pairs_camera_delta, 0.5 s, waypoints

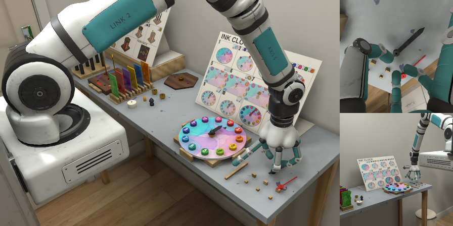R 311 147 968, 6 83 55, 38 49 -78, 27, tips 0 -21 133, 113 -37 129, 12 17 133, -13 17 133, -113 -37 129. Base. Camera 721, -7 -83 -55

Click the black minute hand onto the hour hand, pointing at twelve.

position x=+2 y=+31 z=+22 rotation rx=+0.0 ry=+1.1 rz=+0.1 grip=+1 thumb thumb_x=+0 thumb_y=+1 thumb_z=+0 index index_x=-1 index_y=+0 index_z=+1 middle middle_x=+0 middle_y=+1 middle_z=-1 ring ring_x=+0 ring_y=+0 ring_z=+0 little little_x=+1 little_y=+1 little_z=+1 | base forward=+0 left=+0 turn_left=+0.0
